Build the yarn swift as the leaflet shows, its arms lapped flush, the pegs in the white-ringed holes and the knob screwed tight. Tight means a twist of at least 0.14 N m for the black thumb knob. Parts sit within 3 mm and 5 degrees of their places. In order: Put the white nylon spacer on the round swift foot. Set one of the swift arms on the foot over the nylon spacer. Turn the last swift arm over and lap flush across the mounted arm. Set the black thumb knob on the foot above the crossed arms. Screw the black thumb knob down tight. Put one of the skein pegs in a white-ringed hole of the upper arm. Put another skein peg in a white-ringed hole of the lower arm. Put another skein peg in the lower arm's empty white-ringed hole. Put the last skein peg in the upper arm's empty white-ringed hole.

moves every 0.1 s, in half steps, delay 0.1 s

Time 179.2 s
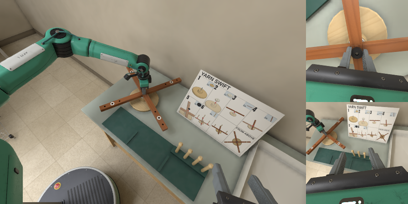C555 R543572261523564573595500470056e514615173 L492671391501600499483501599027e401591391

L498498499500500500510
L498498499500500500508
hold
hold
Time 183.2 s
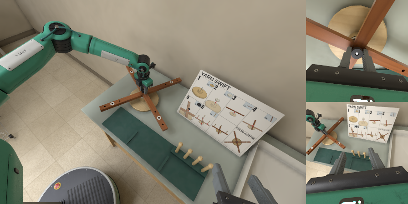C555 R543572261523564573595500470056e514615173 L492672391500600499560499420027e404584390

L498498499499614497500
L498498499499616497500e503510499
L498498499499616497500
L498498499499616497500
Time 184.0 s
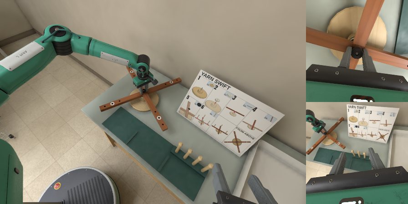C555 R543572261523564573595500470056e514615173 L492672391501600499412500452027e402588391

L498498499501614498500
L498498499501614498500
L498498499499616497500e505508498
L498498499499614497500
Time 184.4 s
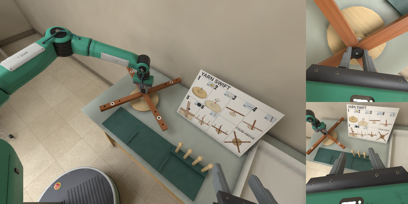C555 R543572261523564573595500470056e514615173 L492672391500600499406500534027e402590391

L498498499501616498500
L498498499501614498500
L498498499499606497500e504504500
L498498499499568497500
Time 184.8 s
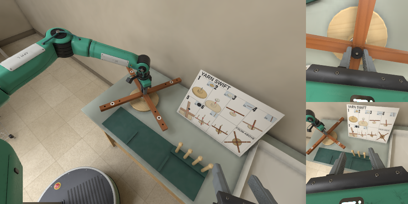C555 R543572261523564573595500470056e514615173 L492672391500600499463501593027e401591391

hold
hold
L498498499500500500500
L498498499500500500510
L498498499500500500508
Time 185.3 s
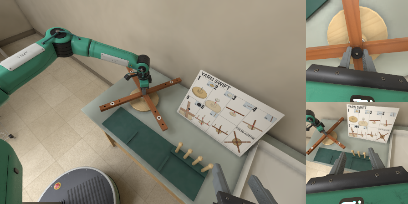C555 R543572261523564573595500470056e514615173 L492672391501600499483501599027e401591391

hold
hold
L496498498500492500500
L498498499500454500500
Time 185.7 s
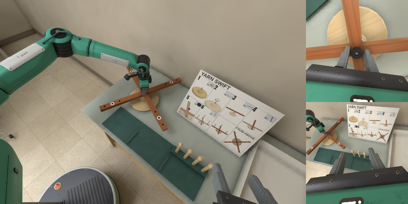C555 R543572261523564573595500470056e514615173 L492672391501600499482501598035e401591391

L498498499500414500500
L498496499500394500500
L498496499500390500500e507494495
L498498499499390502500
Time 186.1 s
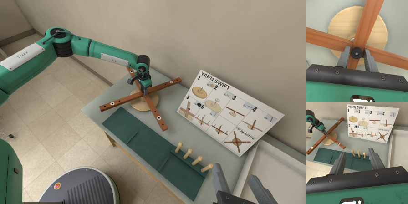C555 R543572261523564573595500470056e514615173 L492672391501600499435501576035e401591391

L499498497499390502500
L498498499500390500500
L498498499500390500500e506494497
L498498499499390502500
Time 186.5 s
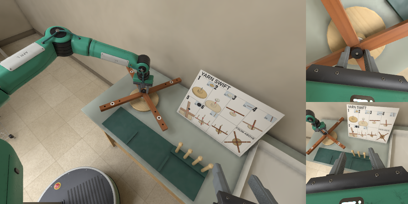C555 R543572261523564573595500470056e514615173 L492672391501600499400501505035e401589391

L498496499499390502500
L496498498500390500500
L498498499500392500500e509492496
L498498499499392502500
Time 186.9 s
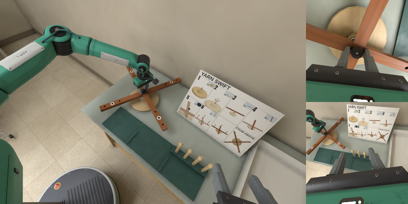C555 R543572261523564573595500470056e514615173 L492672391501600499429500430035e402588391

L498496499499390502500
L498498499501390503500
L498500499502390501500
L499498497500390500500e509494496
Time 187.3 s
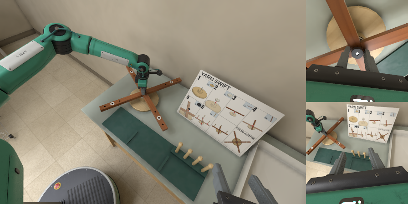C555 R543572261523564573595500470056e514615174 L492672391500600499502499400035e403586390

L497496496500390500500
L498496499499390502500
L498498499499396502500
L498498499500426500500e512492495
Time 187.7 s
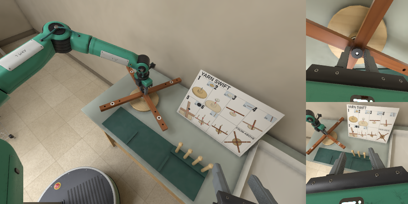C555 R543572261523564573595500470056e514615174 L492672391501600499575499433035e403584390

L498498499500460500465
L498498499500484500500
hold
hold
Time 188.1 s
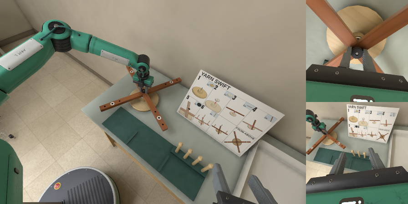C555 R543572261523564573595500470056e514615173 L492672391501600499594499465027e404583390

L498500499500508500500
L498500499500544500500
L498500499501586498500
L498500499501606498500
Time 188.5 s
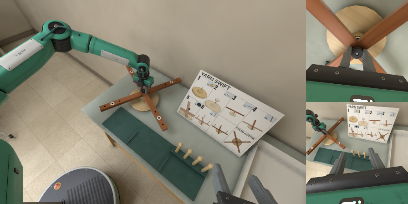C555 R543572261523564573595500470056e514615173 L492672391501600499588499453026e404583390

L498500499501610498500
L498500499501610498500
L498500499501610498500e505510498
L498500499501610498500
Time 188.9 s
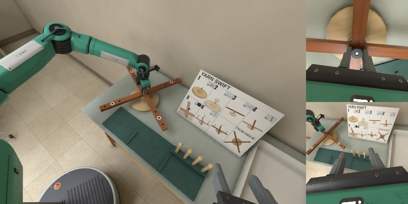C555 R543572261523564573595500470056e514615173 L492672391501600499528499404026e403586390

L498500499501610498500
L498500499501610498500
L498500499499608497500e505506498
L498500499499610497500
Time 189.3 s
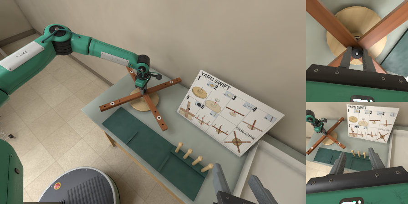C555 R543572261523564573595500470056e514615174 L492672391501600499449500414026e402587391

L498500499501610498500
L498500499501608498500
L498500499501608498500
L498500499501610498500
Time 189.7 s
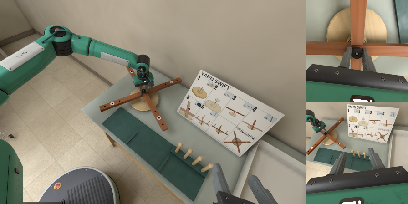C555 R543572261523564573595500470056e514615173 L492672391501600499402500478026e402589391

L498500499501610498500e508506497
L498500499501610498500
L498500499499608497500
L498500499499610497500
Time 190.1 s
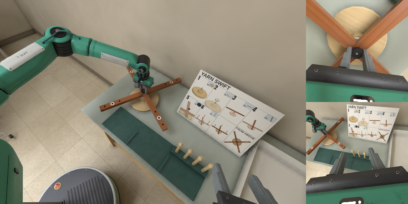C555 R543572261523564573595500470056e514615173 L492672391501600500417501556026e402590391

L498500499501602498500
L498498499500566500500
hold
L498498499
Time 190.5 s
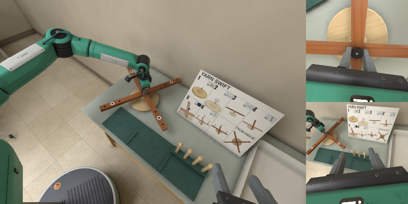C555 R543572261523564573595500470056e514615173 L492672391501600499470501595027e401591391

hold
L498498499501500498513
hold
hold
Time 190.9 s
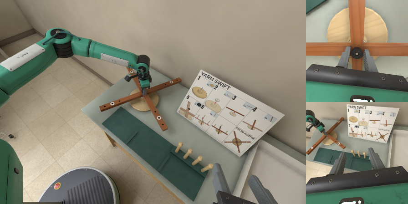C555 R543572261523564573595500470056e514615173 L492672391501600499472501596040e401592391

hold
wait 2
L498476499e506486497
L499454497
L504440488497496501500
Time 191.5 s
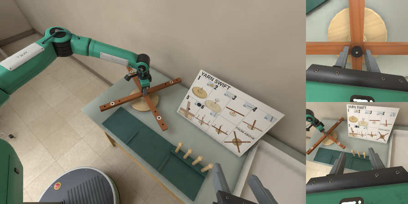C555 R543572261523564573595500470056e514615173 L492669391501600499472501596040e401590391

L514440473494490499496
L526454450489474499500
L534470430483458498500
L535484424479448498500
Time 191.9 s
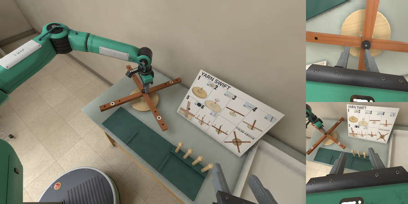C555 R543572261523564573595500470056e514615173 L496658383502600494459507591036e402586391

L531494428476442499500
L528498433474440498500e517510493
L524500436475440496500
L525502434475440496500
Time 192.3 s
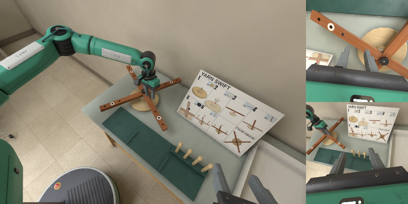C555 R543572261523564573595500470056e514615173 L504657366511597477422523558036e405587389

L523504433475440496500
L524502436475440496500
L522502437476440499500
L522504437476440499500e504502497
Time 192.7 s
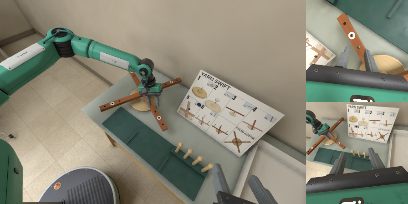C555 R543572261523564573595500470056e514615173 L509658352525591467406531513036e405590390

L522506435475440496500e505502498
L522504437475440496500e504500497
L518506439475440496500e509494496
L518506439475440496500e519486490
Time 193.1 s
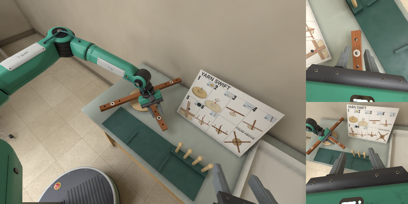C555 R543573261523564573595500470056e514615173 L513660340540585466410532471036e405589389

L521504439475440496500e529478483
L517508441477442497500e529488483
L517504446477444497500e524516488
L514510447476444499500e523556490
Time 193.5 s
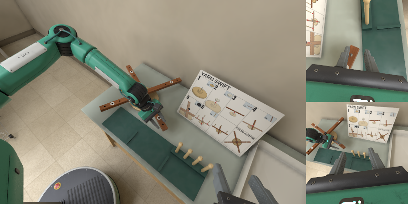C555 R543572260523564573595500470056e514615174 L518661328556578472431525432036e410585387

Re500504504 L515512445476440499500e526572484
L519512442477438497500
L523512438478440495500
L530520434479450496500
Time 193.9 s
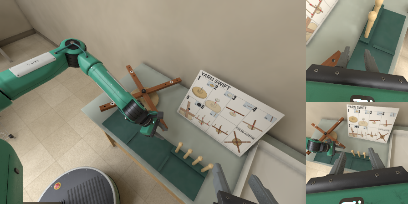C555 R543572261523564573595500470056e514615174 L521664315566574485468510406036e415598383

L538526436484460496500
L541524456490474497500e548544451
L537520476495488497500e538520461
L523510494498496499500e520508479
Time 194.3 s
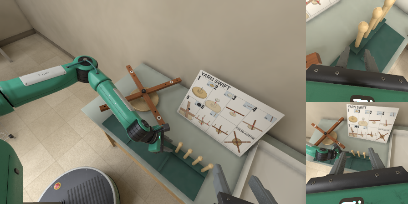C555 R543572260523564573595500470056e514615174 L530670304569572495492500400036e426611373

L507504499
hold
hold
hold
hold
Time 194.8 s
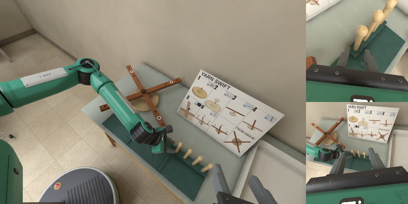C555 R543572260523564573595500470056e514615174 L532671303569572495493500400036e428612370

hold
L496498503
hold
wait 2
L510502498
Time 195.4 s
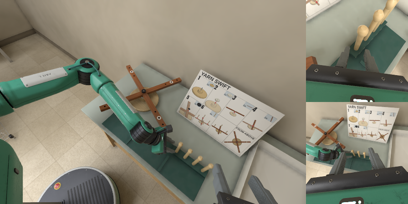C555 R543572260523564573595500470056e514615174 L532671303569572495493500400036e428612370

L524506497500502500500
L530510498
L529512497
L523510499
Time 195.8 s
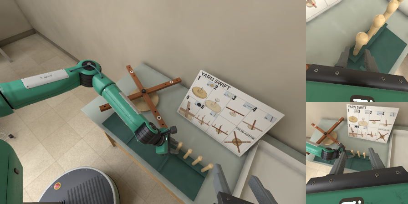C555 R543572260523564573595500470056e514615174 L537673303569572495492500400036e430613368

L519506498
L509502500
hold
hold
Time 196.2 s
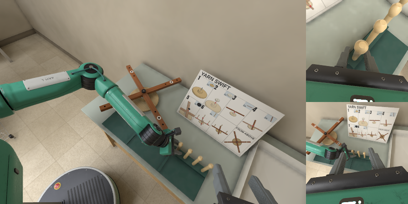C555 R543572260523564573595500470056e514615174 L541675303569572495492500400036e433614365

L497498501500500500464
hold
hold
hold
hold
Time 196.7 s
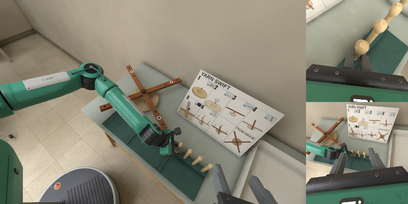C555 R543572260523564573595500470056e514615174 L541675303569572495492500400014e433614365

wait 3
L497474501
L499452502e503470506
L499436511e501458512
L498432526500498500500e493460517
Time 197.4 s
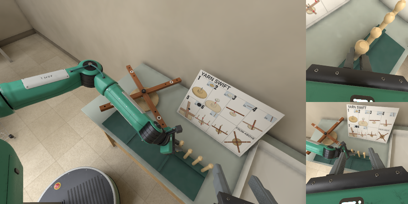C555 R543572260523564573595500470056e514615174 L541668303569572495492500400014e433611366

L502436557500494500500e483464525
L504448583500490500500e475466530
L507460603500486500500
L506470609500484500500
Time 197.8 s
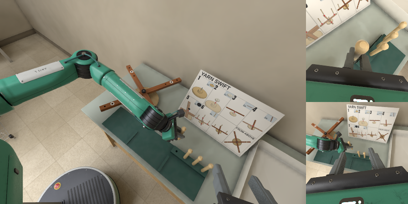C555 R543572260523564573595500470056e514615174 L542656317569572498498500400014e430603371

L506476614500482500500
L505482615500482500500
L505484615501482498500e476490519
L505486615501482498500e486490513
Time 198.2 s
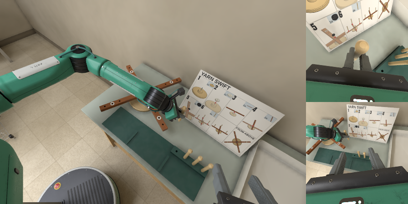C555 R543572260523564573595500470056e514615174 L545652341569572507511500401014e423600377

L505488615500482500500e488496510
L504490615500480500500e489496508
L501492615500480500500
L502494614500482500500
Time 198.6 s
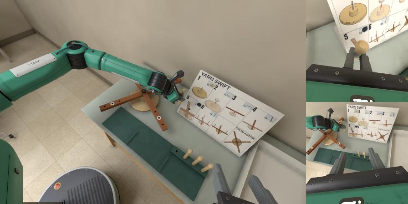C555 R543572260523564573595500470056e514615174 L547650369567572518526500403014e419598381

L499496614500484500500
L495500614501484498500
L488506609503486499500
L484512600502490501500
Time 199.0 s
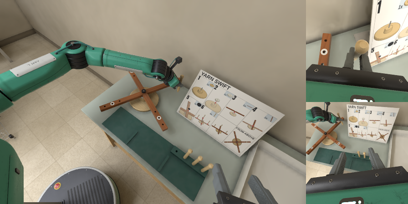C555 R543572261523564573595500470056e514615174 L547650391565572525536500407014e418599382

L484512575
L484512548
L489506521
L495500506
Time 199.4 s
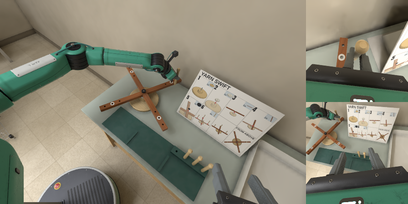C555 R543572261523564573595500470056e514615174 L544653406564572527539500408014e416601383

L496498498
hold
L496498503
L490502520
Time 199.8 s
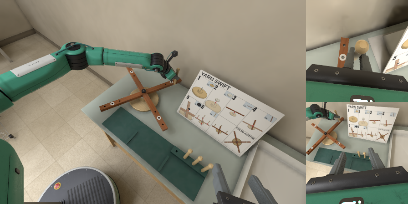C555 R543572261523564573595500470056e514615174 L544653406564572527539500408014e416601383

L482506535
L479506541
L482506535e496502500
L488508519
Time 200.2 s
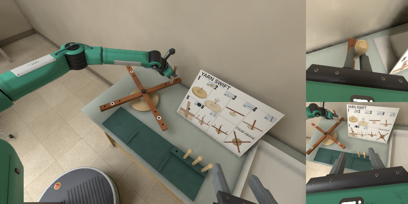C555 R543572261523564573595500470056e514615174 L541655414564572527539500408014e414602384

L495510504
L496516498
L497520496
L496520498
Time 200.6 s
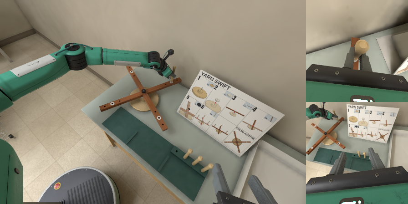C555 R543572261523564573595500470056e514615174 L540658415564572527539500408014e413603384

L498516499
L498506499
hold
hold
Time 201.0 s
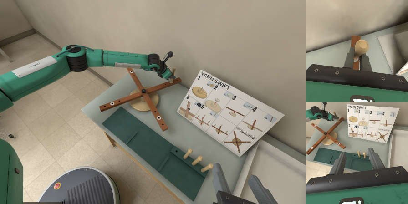C555 R543572261523564573595500470056e514615174 L540661415564572527539500408014e414605383

hold
hold
L497498496
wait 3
L496496498498500499522
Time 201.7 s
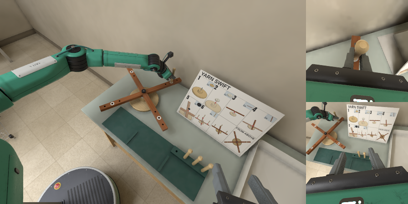C555 R543572261523564573595500470056e514615174 L540661415564572527539500408014e414605383

hold
hold
hold
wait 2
L484484492
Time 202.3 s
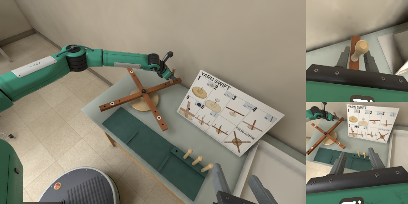C555 R543572261523564573595500470056e514615174 L540661415564572526539499408036e413605384

L472468485
L461454484
L462450478
L471458465
